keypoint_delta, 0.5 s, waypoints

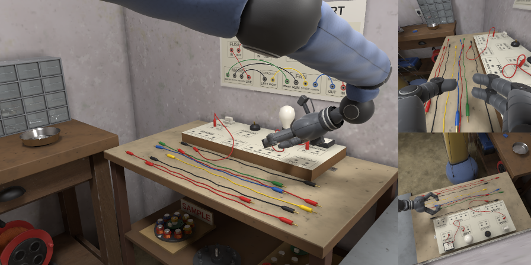R 202 363 955, -62 52 59, 74 15 65, 28, tips 0 -26 159, 15 25 160, -15 25 160. Base. Camera 496, -1 32 95, 100 4 0

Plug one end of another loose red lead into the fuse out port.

R420480497547584389535588399t500500500i500500500m500500500 B500500500
